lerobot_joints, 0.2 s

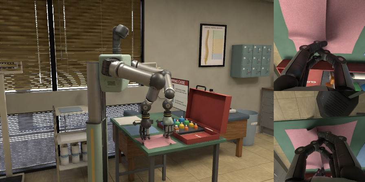R joints 80 25 -126 125 -60 -29 62, 294 -121 40, 0 0 -100, -55 84 0, 0, tips 0 2 140, 23 3 142, 0 9 150, -23 -12 140. L joints 78 3 -112 85 -66 -11 114, 446 -32 39, 1 0 -100, -53 85 0, 0, tips 0 3 139, 23 11 141, 0 -6 148, -23 9 141. Torso joints 837. Base. Camera 503 -1680 631, -17 97 -15, 99 17 0
{"right_j1.pos": 80.3, "right_j2.pos": 24.8, "right_j3.pos": -125.6, "right_j4.pos": 124.5, "right_j5.pos": -60.1, "right_j6.pos": -29.1, "right_j7.pos": 61.6, "right_grip.pos": 0, "right_thumb_x.pos": 0.0, "right_thumb_y.pos": 1.9, "right_thumb_z.pos": 139.7, "right_index_x.pos": 23.0, "right_index_y.pos": 3.2, "right_index_z.pos": 142.2, "right_middle_x.pos": 0.0, "right_middle_y.pos": 9.3, "right_middle_z.pos": 149.7, "right_ring_x.pos": -23.0, "right_ring_y.pos": -12.0, "right_ring_z.pos": 140.2, "left_j1.pos": 77.9, "left_j2.pos": 2.5, "left_j3.pos": -112.3, "left_j4.pos": 84.6, "left_j5.pos": -66.2, "left_j6.pos": -10.8, "left_j7.pos": 114.3, "left_grip.pos": 0, "left_thumb_x.pos": 0.0, "left_thumb_y.pos": 2.8, "left_thumb_z.pos": 139.1, "left_index_x.pos": 23.0, "left_index_y.pos": 11.4, "left_index_z.pos": 140.7, "left_middle_x.pos": 0.0, "left_middle_y.pos": -5.7, "left_middle_z.pos": 148.3, "left_ring_x.pos": -23.0, "left_ring_y.pos": 8.9, "left_ring_z.pos": 141.0, "t1.pos": 836.8, "forward.pos": 0.0, "left.pos": 0.0, "turn_left.pos": 0.0}

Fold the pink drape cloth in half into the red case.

{"right_j1.pos": 81.2, "right_j2.pos": 24.8, "right_j3.pos": -125.1, "right_j4.pos": 125.6, "right_j5.pos": -61.1, "right_j6.pos": -28.4, "right_j7.pos": 62.8, "right_grip.pos": 0, "right_thumb_x.pos": 0.0, "right_thumb_y.pos": 14.9, "right_thumb_z.pos": 131.7, "right_index_x.pos": 23.0, "right_index_y.pos": 3.8, "right_index_z.pos": 142.3, "right_middle_x.pos": 0.0, "right_middle_y.pos": -13.4, "right_middle_z.pos": 139.3, "right_ring_x.pos": -23.0, "right_ring_y.pos": -11.7, "right_ring_z.pos": 140.0, "left_j1.pos": 78.6, "left_j2.pos": 2.8, "left_j3.pos": -111.6, "left_j4.pos": 85.5, "left_j5.pos": -67.1, "left_j6.pos": -10.5, "left_j7.pos": 114.9, "left_grip.pos": 0, "left_thumb_x.pos": 0.0, "left_thumb_y.pos": -7.6, "left_thumb_z.pos": 133.2, "left_index_x.pos": 23.0, "left_index_y.pos": 11.7, "left_index_z.pos": 139.7, "left_middle_x.pos": 0.0, "left_middle_y.pos": 13.5, "left_middle_z.pos": 139.0, "left_ring_x.pos": -23.0, "left_ring_y.pos": 9.1, "left_ring_z.pos": 140.6, "t1.pos": 836.8, "forward.pos": -0.2, "left.pos": 0.0, "turn_left.pos": 0.0}
